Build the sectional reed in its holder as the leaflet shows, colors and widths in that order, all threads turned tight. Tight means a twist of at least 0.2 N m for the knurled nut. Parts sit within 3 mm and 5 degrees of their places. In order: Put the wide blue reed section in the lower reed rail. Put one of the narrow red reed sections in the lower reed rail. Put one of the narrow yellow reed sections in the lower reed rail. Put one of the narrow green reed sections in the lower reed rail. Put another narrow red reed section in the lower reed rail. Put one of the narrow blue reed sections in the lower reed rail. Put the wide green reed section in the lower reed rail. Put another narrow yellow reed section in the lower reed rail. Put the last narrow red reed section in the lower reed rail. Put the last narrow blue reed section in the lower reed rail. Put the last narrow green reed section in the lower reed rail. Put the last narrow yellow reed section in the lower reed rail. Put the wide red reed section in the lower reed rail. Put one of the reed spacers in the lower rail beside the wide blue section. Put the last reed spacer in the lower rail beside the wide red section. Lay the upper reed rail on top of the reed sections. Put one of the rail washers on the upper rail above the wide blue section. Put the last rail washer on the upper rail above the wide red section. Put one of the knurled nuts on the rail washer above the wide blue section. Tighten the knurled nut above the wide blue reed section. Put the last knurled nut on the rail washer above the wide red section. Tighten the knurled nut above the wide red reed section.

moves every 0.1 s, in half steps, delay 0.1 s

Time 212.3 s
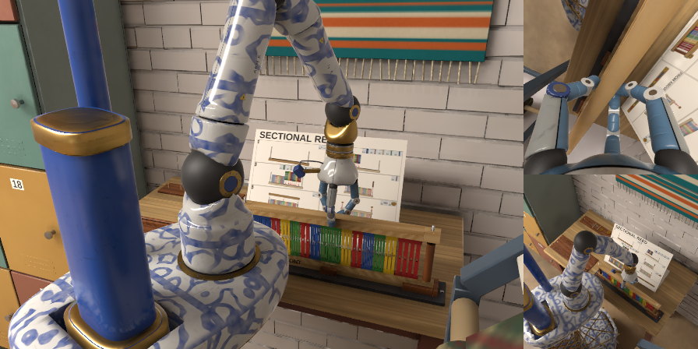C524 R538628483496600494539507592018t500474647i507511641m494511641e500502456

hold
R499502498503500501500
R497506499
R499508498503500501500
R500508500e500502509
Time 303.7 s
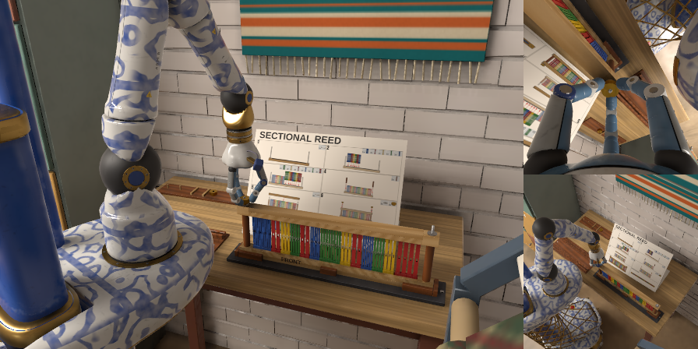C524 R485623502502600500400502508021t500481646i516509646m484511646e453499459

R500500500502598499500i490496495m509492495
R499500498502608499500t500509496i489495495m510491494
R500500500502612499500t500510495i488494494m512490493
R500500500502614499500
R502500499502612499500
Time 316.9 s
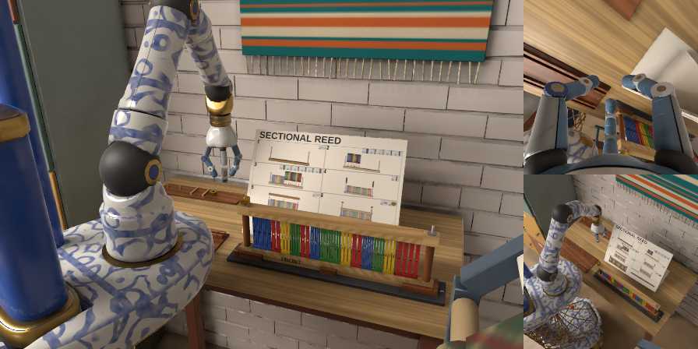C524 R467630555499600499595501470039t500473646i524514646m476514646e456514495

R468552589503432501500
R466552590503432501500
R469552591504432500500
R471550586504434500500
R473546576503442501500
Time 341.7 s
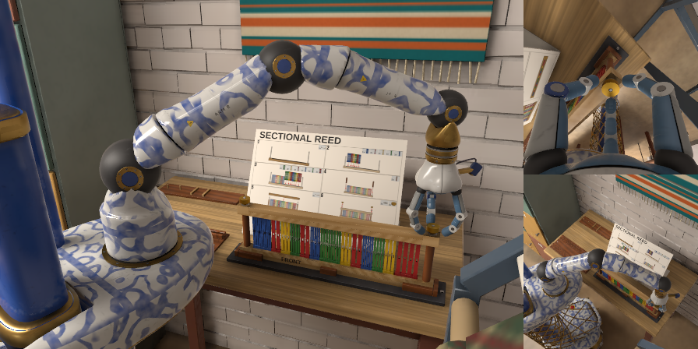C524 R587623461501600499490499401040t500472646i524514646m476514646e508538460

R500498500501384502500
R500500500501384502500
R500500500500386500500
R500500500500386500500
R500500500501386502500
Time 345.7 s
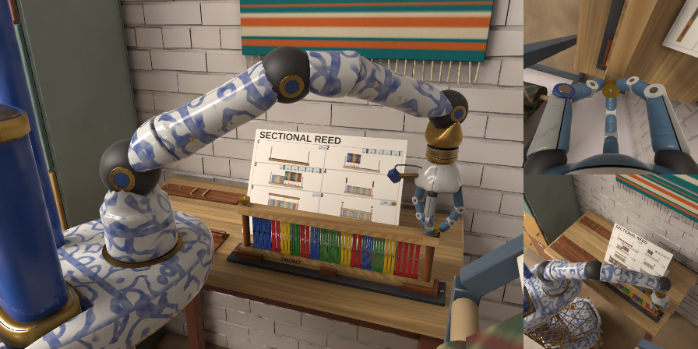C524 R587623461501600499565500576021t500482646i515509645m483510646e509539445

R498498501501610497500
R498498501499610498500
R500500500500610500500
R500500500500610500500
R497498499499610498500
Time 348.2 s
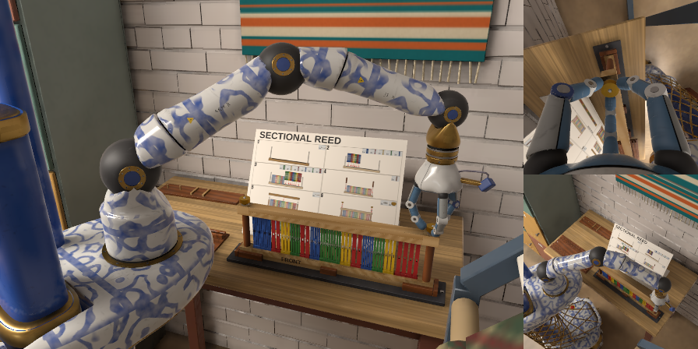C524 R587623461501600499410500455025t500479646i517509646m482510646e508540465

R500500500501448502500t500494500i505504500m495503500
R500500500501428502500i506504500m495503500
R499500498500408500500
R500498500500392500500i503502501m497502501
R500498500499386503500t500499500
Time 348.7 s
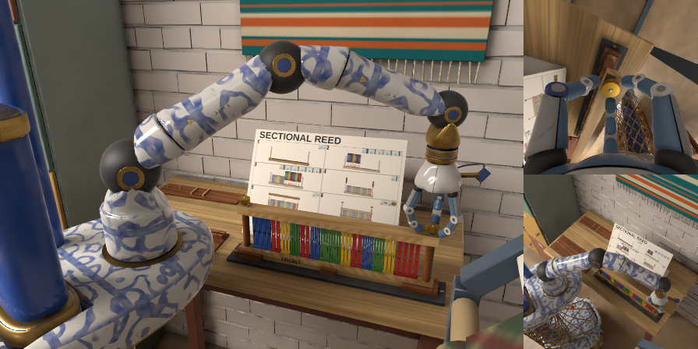C524 R586623461501600499458500409038t500473646i523513646m477513646e508539462

R500500500499386503500
R499500498501384502500
R500498500501384502500
R500498500501384502500
R500500500501386502500e502500471
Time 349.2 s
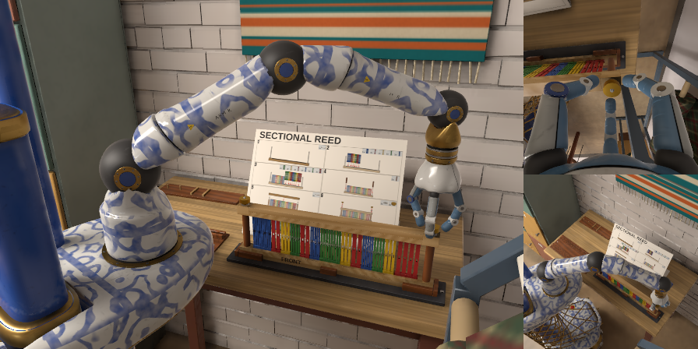C524 R587623461501600498563498422040t500472646i524514647m476514647e508538457

R500500500501386502500
R500500500501386502500
R500500500501386502500
R500500500501384502500
R500498500501386502500
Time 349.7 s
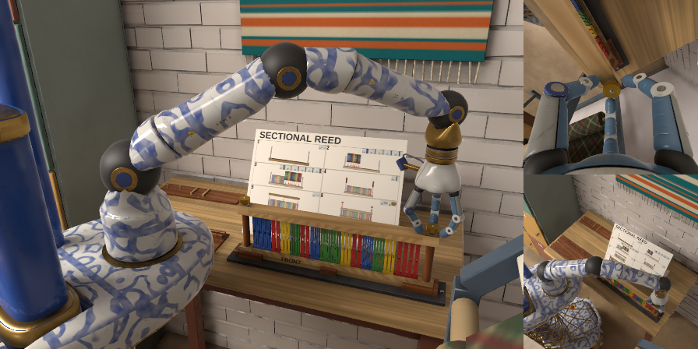C524 R587623461501600499598499521040t500472646i524514647m476514647e509538450

R500498500501384502500
R500500500499386503500
R500500500498386501500
R500500500500384500500
R500500500501384502500
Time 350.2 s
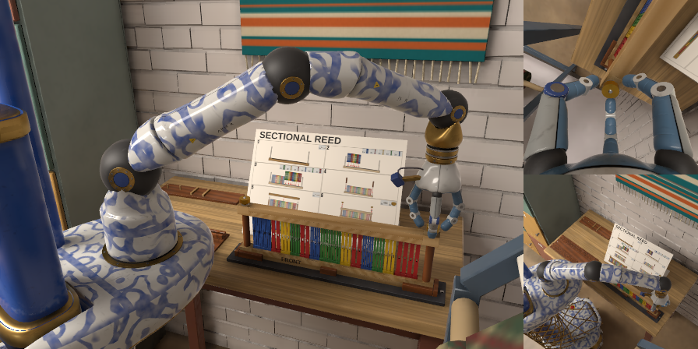C524 R587623461501600499525501597040t500472646i524514647m476514647e509539445

R500500500501386502500
R500500500501390502500
R498498501500406500500e505508478
R500500500500432500500
R500500500500462500500
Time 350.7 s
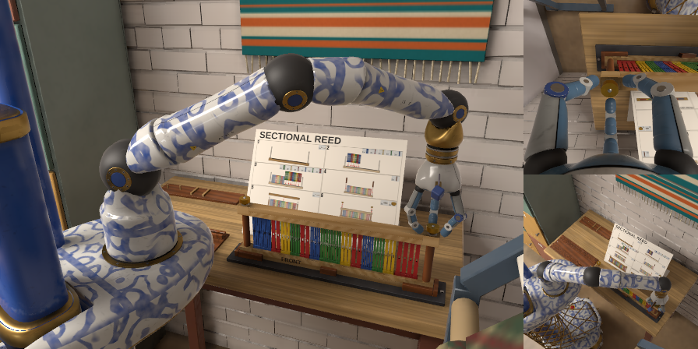C524 R587623461501600499433501574040t500472646i524514647m476514647e510541439

hold
hold
hold
R501500497t500505500i495497500m505497500
Rt500511500i490494500m510495500
R501498497t500502500i496498499m504498499
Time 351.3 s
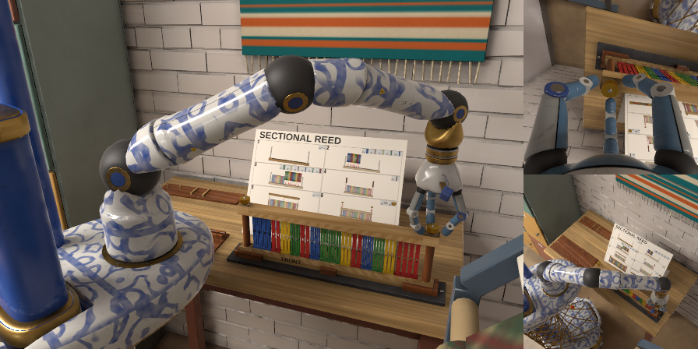C524 R587623461501600499425501567038t500473646i524514647m477513647e510542438

Rt500506498i491495496m509495496
Rt500503500i497498500m501499500
Rt500503500i497499500m503498499
Rt500504498i493496497m508495496
R500500500500502500500t500508496i488493493m514492493
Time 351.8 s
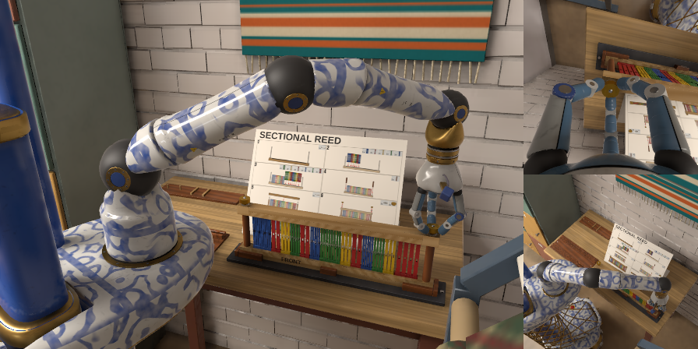C524 R587623461501600499426501567023t500481646i517510646m482510647e510542438

R500500500500506500500t500508496i487493493m514492493
R500500500500512500500i488494494
R500500500500526500500
R500498500500544500500
R500500500499572498500
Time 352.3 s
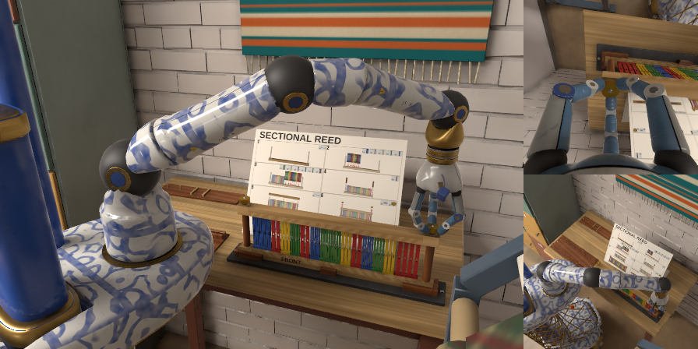C524 R587623461501600499434501575021t500482645i516508645m484510646e510541438

R500500500499598498500i487495494
R499500498500610500500
R500500500500612500500
R500500500499610498500
R500500500499610498500
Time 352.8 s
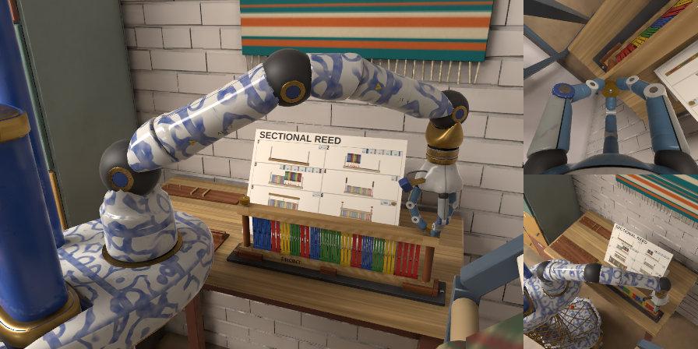C524 R587623461501600499517501599021t500482645i516508645m484510646e510540443

R499500498500612500500
R499500498502612499500
R500500500499612498500i487496494m512492494
R500500500499610498500
R500500500499610498500e498498514
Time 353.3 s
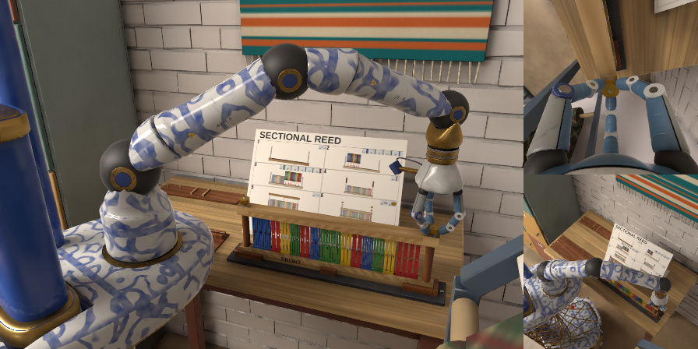C524 R587623461501600499595500532021t500482645i516508645m484510646e509538449

R499500498499612498500
R500500500499612498500
R500500500499612498500
R498500501501612497500
R498500501501610497500
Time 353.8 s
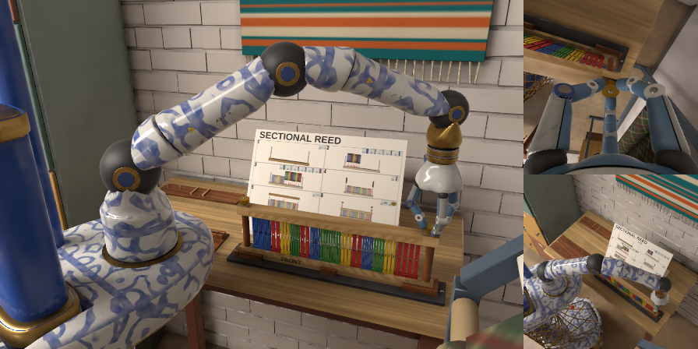C524 R587623461501600499574498433021t500482645i515509645m484510646e509538454

R497500499500610500500
R498500501500610500500
R498500501499612498500i486496494m513491493
R498502501499612498500
R496502502499610498500
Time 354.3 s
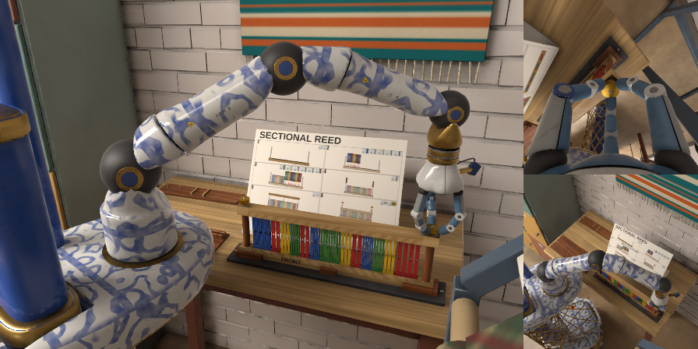C524 R587623460501600499477499403021t500482645i516509645m484510646e508539460

R496500502500608500500
R497500499500592500500
R498502501500568500500
R498500501500538500500
R498500501
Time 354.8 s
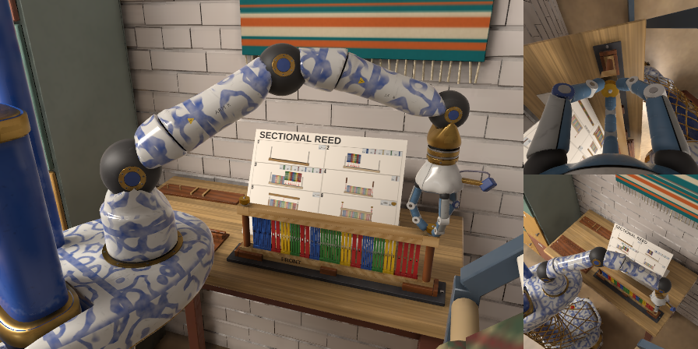C524 R587623460501600499409501459021t500481645i515508645m484509646e508540465

hold
hold
Rt500504498i493498497m507497497
R497500499500496500500t500501500i499500500m501500500
R497500499500494500500t500499500i501501500m499500500
R498500501498490501500t500499500i501501500m499501500
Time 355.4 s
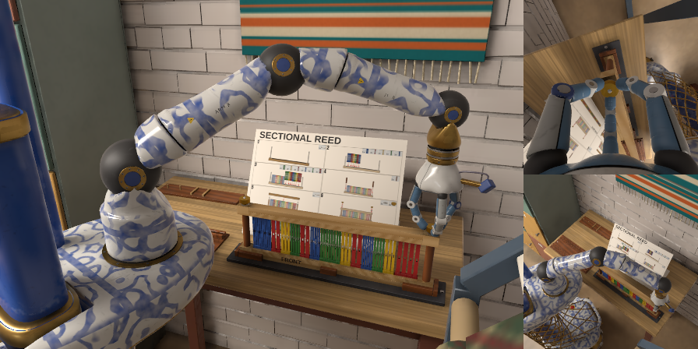C524 R587623461501600499407501463022t500480646i516508646m483509646e508540465

R498502501498478501500t500498500i502502500m498501500
R500502500500464500500t500498500i502502500m498502500
R500500500500446500500t500494500i506504500m494504500
R500498500501428502500t500493500
R500498500501412502500t500495500m496503500e502492475
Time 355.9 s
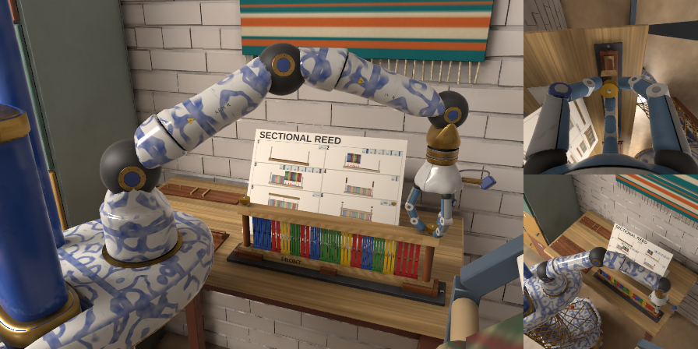C524 R587623461501600499422500438030t500476646i519511646m480511646e508540464

R499500498501400502500t500499501i503502501
R499500498501396502500
R500500500501396502500t500501500
R501498502500394500500
R500498500500394500500
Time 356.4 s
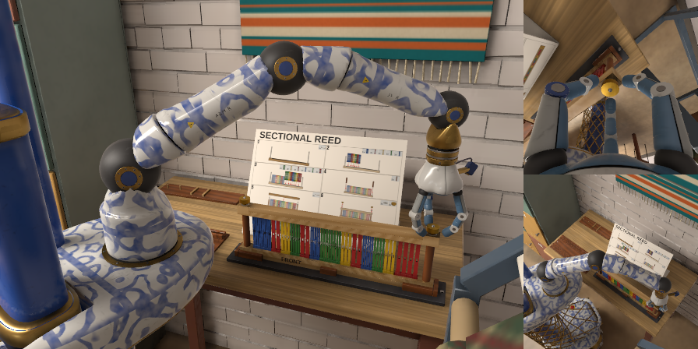C524 R587623461501600499503499400039t500472647i524514647m476514646e508538458

R500500500501394502500
R500500500501396502500
R500500500501394502500
R500498500501394502500
R500500500501396502500
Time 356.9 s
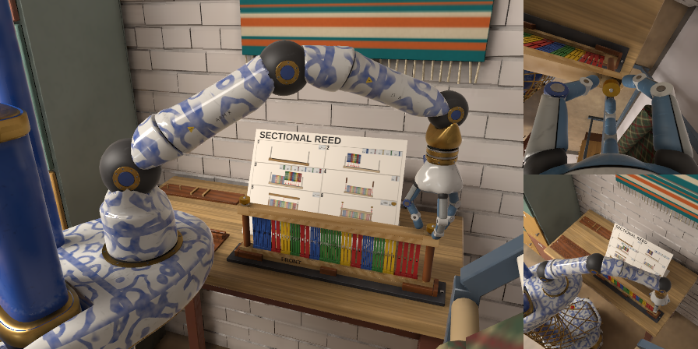C524 R587623461501600499587498450039t500472646i524514647m476514646e508538453

R500500500499394503500
R500500500498394501500
R500500500500394500500
R500498500501394502500
R500498500501396502500
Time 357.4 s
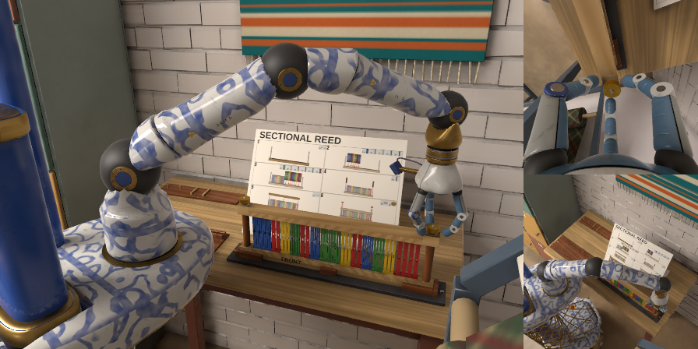C524 R587623461501600499588499548039t500472646i524514647m476514646e509538448

R500500500501396502500e504508474
R499500498499394503500
R499500498498394501500
R501500502500396500500
R500500500501394502500
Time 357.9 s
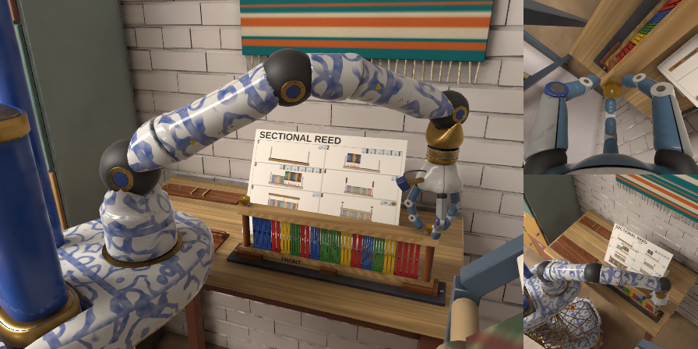C524 R587623460501600499506501600039t500472646i524514647m476514646e510540443

R500500500501396502500
R500500500500414500500
R500500500500434500500
R500498500500462500500
hold
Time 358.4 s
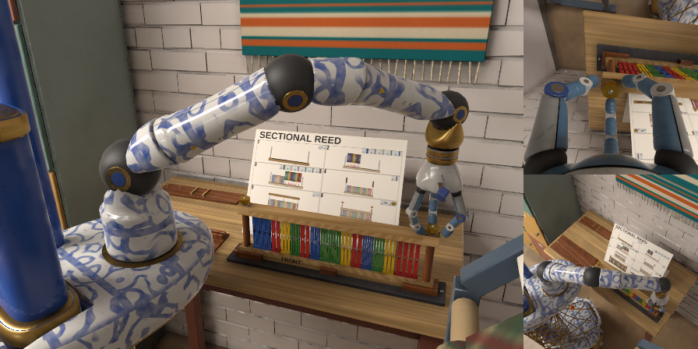C524 R587623461501600499428501569039t500472646i524514647m476514646e510541439

hold
hold
R498500501t500505500i495497500m504498500
Rt500511500i490494500m509495500
Rt500502499i496498498m503498499
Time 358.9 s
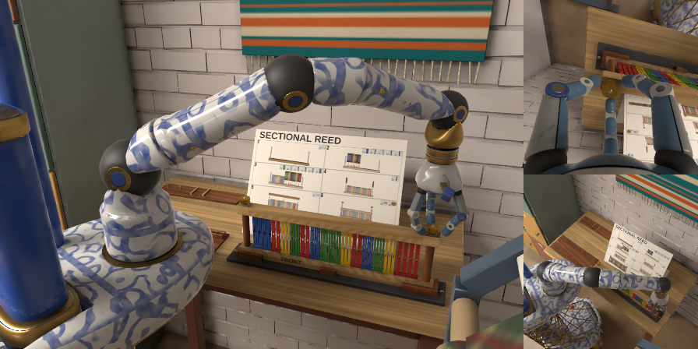C524 R587623461501600499424502565035t500475646i522513647m478513646e510541438

Rt500506498i492495496m508495497
Rt500499500i497498500m500500501
Rt500503500i497499500m503498499
Rt500505499i494497498m507496497
R500500500500502500500t500507497i493496496m509495495
R500500500500506500500i492495496m509495496
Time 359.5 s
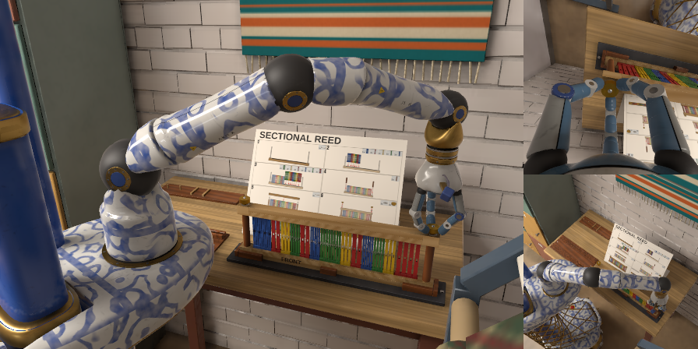C524 R587623461501600499424502565022t500480646i515509645m482510646e510541438

R500500500500512500500t500506498
R500500500500526500500
R500500500500544500500
R500500500500572500500m508494497
R500500500500598500500
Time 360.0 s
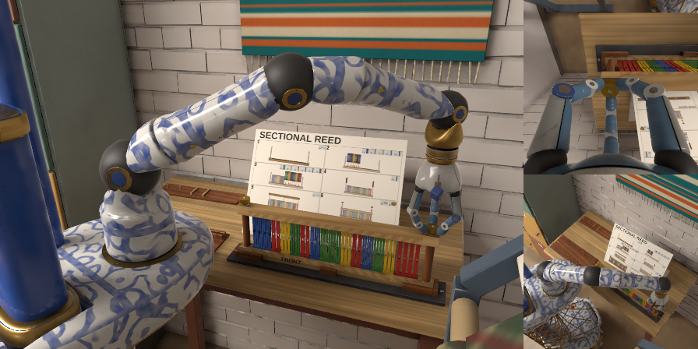C524 R587623461501600499445501584022t500481646i515508645m483511646e510541440

R500500500499610498500t500507497i491495496m509493496e498496514
R499500498499612498500t500508496i489495495m510493495
R499500498500612500500t500509496i488494494m511492494
R500500500502610499500
R500500500499610498500
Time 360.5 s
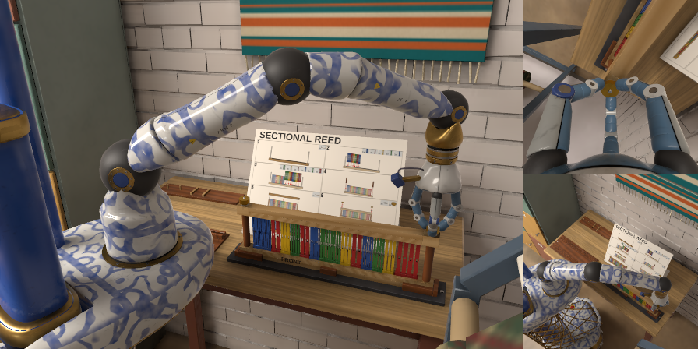C524 R587623461501600499545501589021t500481646i515509645m483510646e509539444

R498500501499610498500
R498500501499610498500
R498500501500610500500
R500500500502612499500
R498500501501612497500
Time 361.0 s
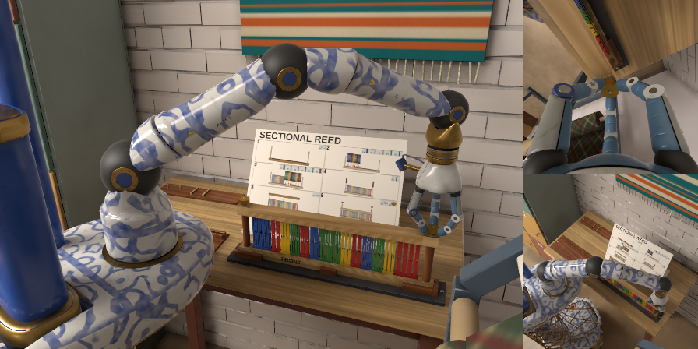C524 R587623461501600499600499504021t500482645i514509645m483510646e509538450

R498500501499612498500
R498502501500610500500
R498502501500610500500e498500514
R496500502499610498500
R496500500499610498500
